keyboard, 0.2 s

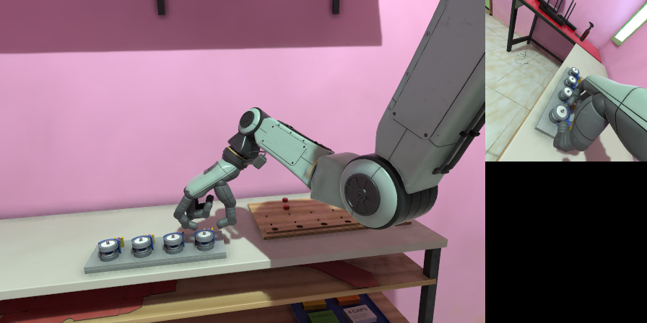R -92 323 695, -1 100 -1, -99 -1 -10, 24, tips 22 26 129, 23 87 130, 8 52 88, -14 48 78. Base. Camera 378, -1 23 97, 100 4 0

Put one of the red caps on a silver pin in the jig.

> d27 r10 w29 e7 middle 0 0 1 ring 0 0 1
